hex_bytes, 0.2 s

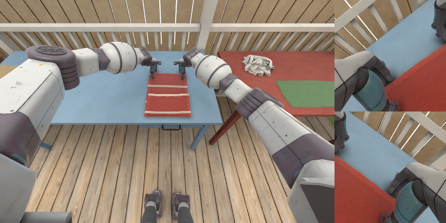R 116 683 773, -1 100 -3, -6 3 100, 55, tips 21 20 154, 30 95 155, 6 95 154. L -107 683 780, 0 100 -2, -13 -2 -99, 55, tips 21 -21 153, 30 -96 154, 6 -96 154. Base. Head 0 58. Camera 1504, 0 85 53, 100 0 0

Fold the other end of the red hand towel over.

7F97E48198008008009DC7FA84A80A8007BD8008017C17FE80481E81F8008008009A57FD7BB7FF800842800800834800800800800800800
